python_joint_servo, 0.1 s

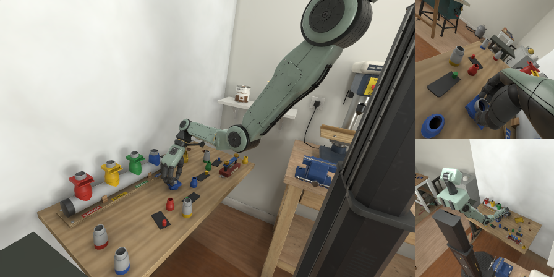R joints 24 22 61 35 -96 -109, 553 -90 49, 0 0 -100, 10 100 0, 33, tips 20 26 149, 31 79 150, 8 77 150, -14 49 80. Torso joints 799. Base. Camera 120 588 610, 35 -85 -38, -90 -41 10
arm.servo_j([0.421, 0.392, 1.072, 0.614, -1.675, -1.896])
arm.gripper.move(0.033)
arm.move_thumb(0.020, 0.026, 0.149)
arm.move_index(0.031, 0.079, 0.150)
arm.move_middle(0.008, 0.077, 0.150)
arm.move_ring(-0.014, 0.049, 0.080)
torso.move(0.799)
base.move(0.000, 0.000, 0.000)

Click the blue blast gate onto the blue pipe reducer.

arm.servo_j([0.421, 0.393, 1.069, 0.611, -1.673, -1.898])
arm.gripper.move(0.028)
arm.move_thumb(0.020, 0.026, 0.148)
arm.move_index(0.031, 0.073, 0.150)
arm.move_middle(0.008, 0.072, 0.150)
